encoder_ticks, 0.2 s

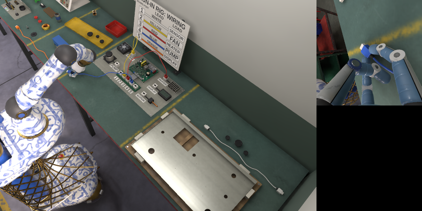R joints 13 53 35 102 18 47 57, 424 253 841, -36 58 -73, 40 -62 -68, 23, tips 0 29 103, 13 0 146, -16 2 148. Torso joints 523. Base. Camera 86 -948 2118, 37 41 -83, 74 -67 0
2192,2656,2442,3212,2255,2579,2692,23,0,29,103,13,0,146,-16,2,148,523,0,0,2048

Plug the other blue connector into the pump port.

2195,2630,2447,3219,2260,2592,2700,8,0,28,102,-4,-1,138,1,0,140,523,0,0,2048
